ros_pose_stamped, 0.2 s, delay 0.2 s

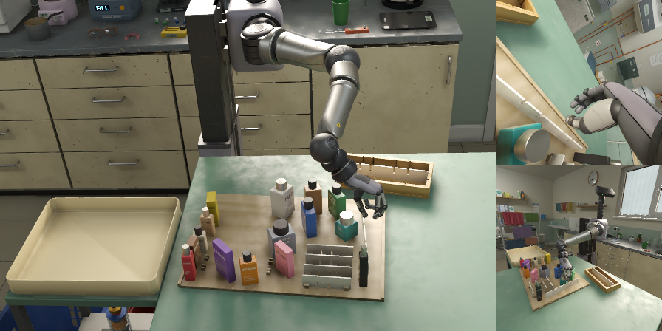R 358 -640 94, 6 -22 -97, 99 -13 8, 11, tips 13 28 104, 20 52 105, 5 51 105, -8 34 55. Base. Camera 268 -1876 1102, -13 81 -57, 99 10 -8
pose: {position: {x: 0.3585, y: -0.6402, z: 0.0936}, orientation: {x: 0.748, y: 0.653, z: -0.051, w: 0.102}}
gripper: {position: 0.0113}
thumb: {thumb_x: 0.0127, thumb_y: 0.0276, thumb_z: 0.1040}
index: {index_x: 0.0197, index_y: 0.0516, index_z: 0.1054}
middle: {middle_x: 0.0052, middle_y: 0.0513, middle_z: 0.1050}
ring: {ring_x: -0.0082, ring_y: 0.0336, ring_z: 0.0554}
base: {forward: 0.0000, left: 0.0000, turn_left: 0.000}

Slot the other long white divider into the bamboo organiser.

pose: {position: {x: 0.3465, y: -0.6647, z: 0.0848}, orientation: {x: 0.693, y: 0.713, z: -0.036, w: 0.101}}
gripper: {position: 0.0111}
thumb: {thumb_x: 0.0123, thumb_y: 0.0273, thumb_z: 0.1040}
index: {index_x: 0.0196, index_y: 0.0508, index_z: 0.1055}
middle: {middle_x: 0.0052, middle_y: 0.0510, middle_z: 0.1050}
ring: {ring_x: -0.0082, ring_y: 0.0337, ring_z: 0.0548}
base: {forward: 0.0002, left: 0.0002, turn_left: 0.000}
